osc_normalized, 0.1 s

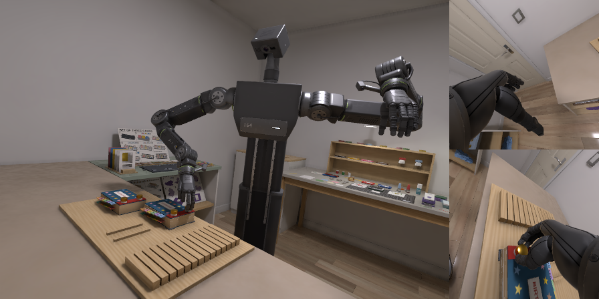R 322 -214 74, -2 0 -100, 85 52 -2, 18, tips 11 25 104, 20 54 105, 5 56 105, -8 35 48, -18 35 43. L 396 359 419, 0 0 -100, -100 0 0, 81, tips 13 10 103, 18 -89 104, 3 -90 105, -11 -90 102, -24 -88 86. Base. Camera 1102 124 400, -96 -27 -12, -28 95 10

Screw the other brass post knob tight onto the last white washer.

[0.000, 0.000, 0.000, -0.003, -0.004, -0.306, 0.94, 0.004, -0.009, 0.005, 0.000, 0.000, 0.000, 0.000, 0.000, 0.000, 0.000, 0.000, 0.000, 0.000, 0.000, 0.000, 0.000, 0.000, 0.000, 0.000, 0.000, 0.000, -1.00, 0.000, 0.000, 0.000, 0.000, 0.000, 0.000, 0.000, 0.000, 0.000, 0.000, 0.000, 0.000, 0.000, 0.000, 0.000, 0.000, 0.000, 0.000]
